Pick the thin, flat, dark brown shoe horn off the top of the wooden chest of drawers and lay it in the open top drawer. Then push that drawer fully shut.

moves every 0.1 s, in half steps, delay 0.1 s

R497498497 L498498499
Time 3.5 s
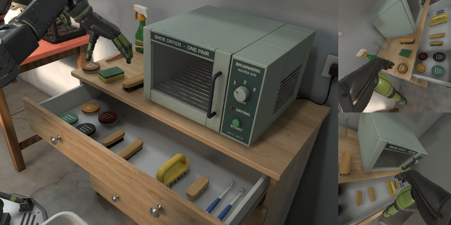C534 R458598470500600500599500510096t515488623i521606624m504606625r487607622l472604602e413570395 L390607557500600500400500491096t515512623i521394624m504394625r487393622l472396602e317611579

Lm500502500
Li498500500m500519499r500511501l500502501
Li496500500m500544485r500542494l502524507
L498496496i495500500m502554462r502563467l506554496
Lm502540457r503549448l507560468
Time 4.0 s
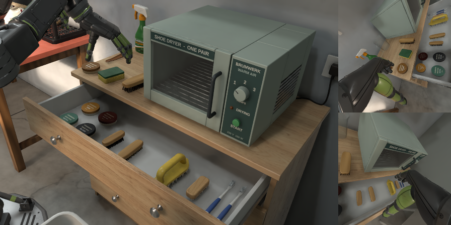C534 R458598470500600500600500510096t515488623i521606624m504606625r487607622l472604602e413570395 L390607557500600499400499491080t515512623i517394624m504440608r488439612l474425609e317611579

Li498500500m502516470r502522458l505537455
Ll501510466
L498498499m500501494l500500486
Lt500499500i500501500m500500496r500499495l500499494
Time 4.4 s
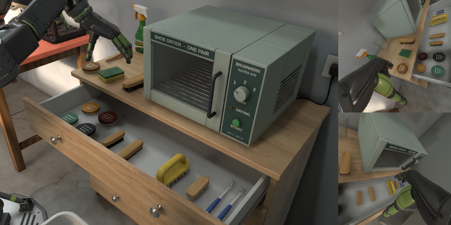C534 R458598470500600500599500510096t515488623i521606624m504606625r487607622l472604602e413570395 L390607557500600500400500491072t515512623i515395624m506456578r490461571l478462563e317610579

R500496497 L502504504503504500500t500488501i500511501m500500497
R500494497 L506514515504510498500t500485501i500513501
R498490499 L515526528507516498500t500487499i500515495
R497486497 L527538543511524496500t500489493i500514487
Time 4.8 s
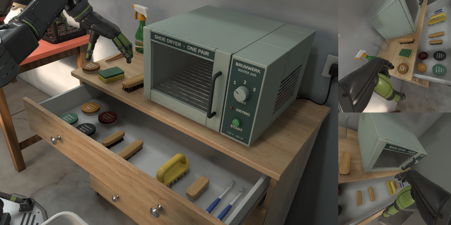C534 R459597470500600500600500510096t515488623i521606624m504606625r487607622l472604602e413570395 L392611561500600503400500498049t515498624i515410624m506456575r490460566l478461560e317614578

R497482497 L539546553514530496500t500487484i500512483
R497480497 L549552557515530494500t501490485i500503493
R498478499 L556552557515530494500t500497491i501502495
R498474499 L562548557515530494500t499500499i500502499
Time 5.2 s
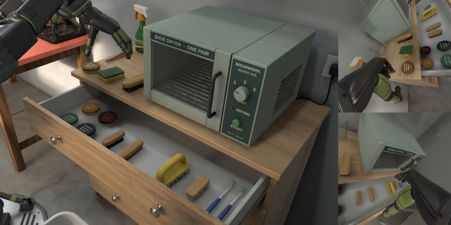C534 R459593470500600500599500510096t515488623i521606624m504606625r487607622l472604602e412568396 L403623574505599512402502521031t516485608i516420610m506456575r490460566l478461560e316616577

R497472497 L569544552515528494500t500495501i501507498m500500498r500500498l501500498
R498470496 L573542547512526495500t500497500i500502500m500500499r500500499l501500499
R498474496 L566536542509522495500t501492496i501505497m500500497r500500498l500500498e520422519
R497478497 L556526533509518495500t500502498i500497499m500500501r500500501l500500501e519392518
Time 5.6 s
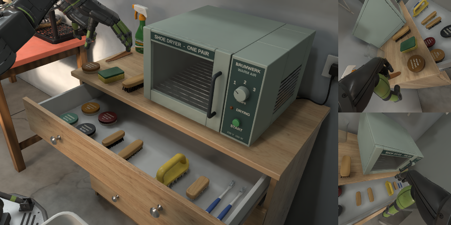C534 R459588470500600500599500510096t515488623i521606624m504606625r487607622l472604602e411564397 L419633586511598519409502540024t516481608i516426608m506456573r490460565l479461558e321604581

R497482497 L548522527507514495500e529360511
R498484496 L545518527505512497500e548364498
R498484496 L549518528507512495500e569404489
R498484499 L555520522507512495500e574446486
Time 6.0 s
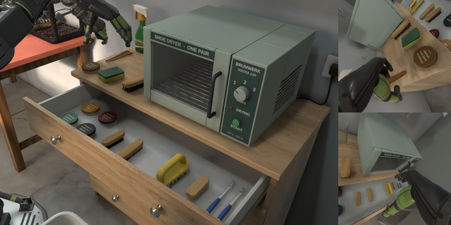C534 R459584470500600500599500510096t515488623i521606624m504606625r487607622l472604602e410563398 L429639593515596523413501550029t516484607i516423607m506456574r490460566l479461560e331577581

R498486499 L553520523505512497500e577476486
R497484497 L558522525505514497500e584498484
R497484497 L562526528508516496500
R497488497 L555526525507516495500
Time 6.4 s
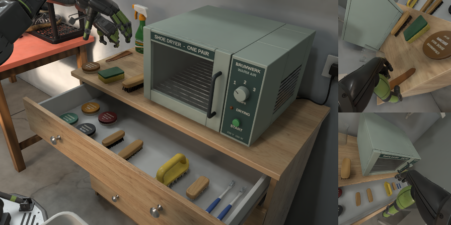C534 R459582470500600499600500510096t515488623i521606624m504606625r487607622l472604602e410561399 L442644600519595526419500558029t516484607i516423607m506456574r490460566l479461560e349575577

L540520515504512498500e572516476
R497494497 L519508508504506498500e548496480
L507496501e518496491
hold
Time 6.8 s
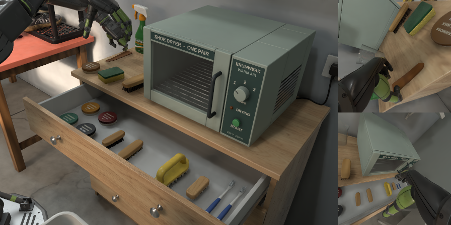C534 R459581470500600499600500510096t515488623i521606624m504606625r487607622l472604602e409560399 L449647603521594527422500563029t516484607i516423607m506456574r490460566l479461560e359576574

hold
hold
hold
R498498496
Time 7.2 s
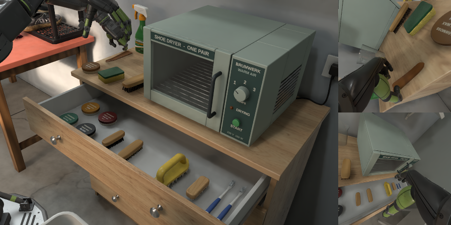C534 R459581470500600499600500510096t515488623i521606624m504606625r487607622l472604602e409560399 L448647603521594527422500563029t516484607i516423607m506456574r490460566l479461560e359577574

R497496495 L498494496
hold
hold
hold
hold
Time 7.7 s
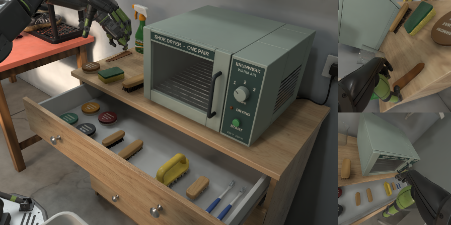C534 R458580469500600500600500510096t515488623i521606624m504606625r487607622l472604602e409560399 L449647603521594527422500563029t516484607i516423607m506456574r490460566l479461560e359576574

L494494501
L486490504
L477484509
L469478516500498503500
L459474521
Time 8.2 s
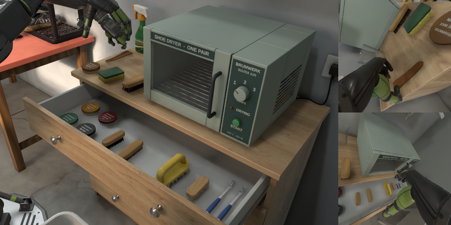C534 R458580469500600500600500510096t515488623i521606624m504606625r487607622l472604602e409560399 L445645605521594527422500563029t516484607i516423607m506456574r490460566l479461560e355575575

L451472522500498503500
L441476524499496504500e449504517
L435478522499496504500e442512520
L435482519499496504500
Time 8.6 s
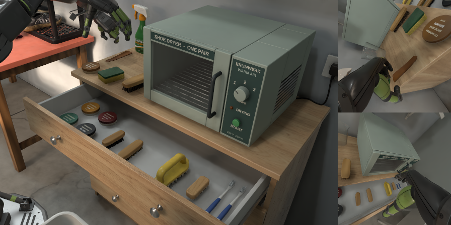C534 R458580469500600500600500510096t515488623i521606624m504606625r487607622l472604602e409560399 L434640610518595527421498561029t516484607i516423607m506456574r490460566l479461560e343575579

L434488513498498506500
L435496506496498505500
L440504500496498505500
L447510492496498505500
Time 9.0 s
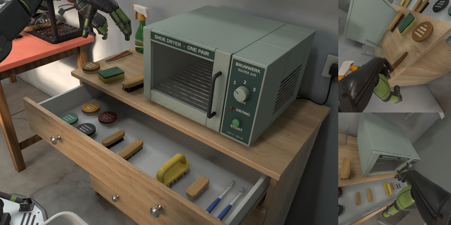C534 R458580469500600500600500510096t515488623i521606624m504606625r487607622l472604602e409560399 L420639613515596525420497559029t516484607i516423607m506456574r490460566l479461560e330580582

L456514484497500503500
L469516477
L483518470499502502500
L495516465e488556495
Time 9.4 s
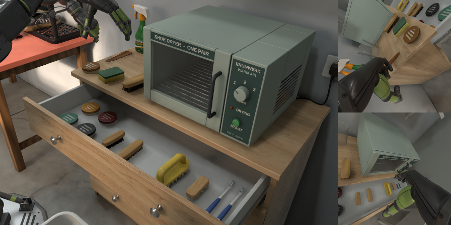C534 R458580470500600500600500510096t515488623i521606624m504606625r487607622l472604602e409560399 L413643609513596523420497559029t516484607i516423607m506456574r490460566l479461560e322594582

L505510463498502499500e498564493
L516506462500502497500e508564491
L522502461503502497500e516558490
L528496461504502495500e520552488
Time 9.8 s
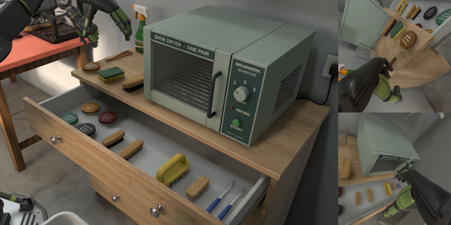C534 R458580469500600499600500510096t515488623i521606624m504606625r487607622l472604602e409561399 L415646601515596523421498561029t516484607i516423607m506456574r490460566l479461560e323608580

L528490463504502495500e523544488
L528488466504502495500e523538488
L526486472502502494500e525532489
L521486478502500494500e520524491
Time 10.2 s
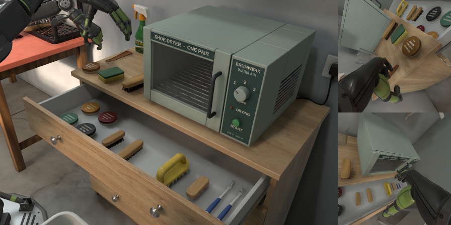C534 R458580469500600500600500510096t515488623i521606624m504606625r487607622l472604602e409560399 L422644594519595525422499562029t516484607i516423607m506456574r490460566l479461560e328616578

L515488482504500495500e516518493
L507492488e511510496
L502494494
hold
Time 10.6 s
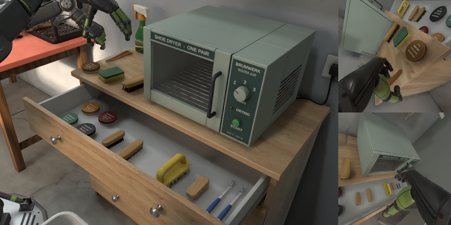C534 R458580469500600500600500510096t515488623i521606624m504606625r487607622l472604602e409560399 L426642591521594527422500562029t516484607i516423607m506456574r490460566l479461560e330619577

hold
L512502505
L525506513
L540510523
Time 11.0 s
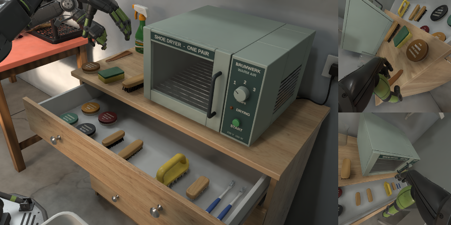C534 R458580469500600500600500510096t515488623i521606624m504606625r487607622l472604602e409560399 L429643592521594527422500562029t516484607i516423607m506456574r490460566l479461560e334619576

L555516530
L566518534
L566520534
L560524531
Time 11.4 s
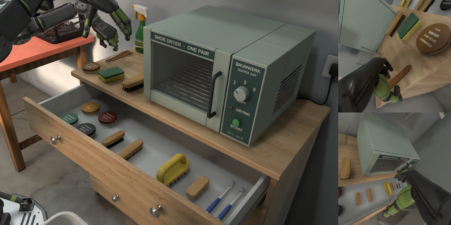C534 R459580470500600499600500510096t515488623i521606624m504606625r487607622l472604602e409560399 L443648600521594526422500562029t516484607i516423607m506456574r490460566l479461560e351619572

L554528526
L531532516501500498500
L512536505
L502536501
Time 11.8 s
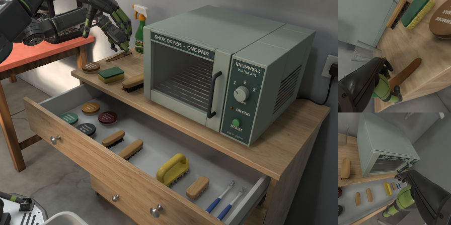C534 R459580469500600500600500510096t515488623i521606624m504606625r487607622l472604602e409560399 L451656604521594527422500563029t516484607i516423607m506456574r490460566l479461560e362617568

L498528499
L497514497
hold
hold
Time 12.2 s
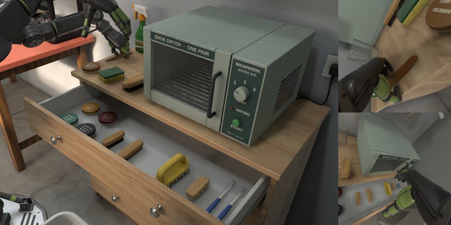C534 R458580469500600500600500510096t515488623i521606624m504606625r487607622l472604602e409560399 L451658604522594527422500562029t515484607i516423607m506456574r490460566l479461560e362618567

Lt501495500i500504501
hold
Li501505501
Lt501497500i500505501
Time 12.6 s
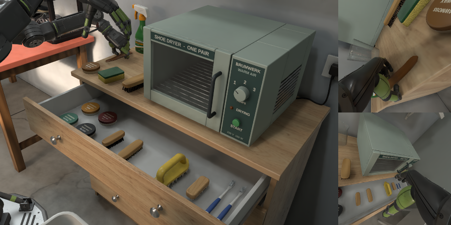C534 R459580469500600500600500510096t515488623i521606624m504606625r487607622l472604602e409560399 L451658604522594527422501562024t516480607i516425607m506456574r490460566l479461560e363618567

hold
Lt501498500i500505501
L494508501
Li501505501
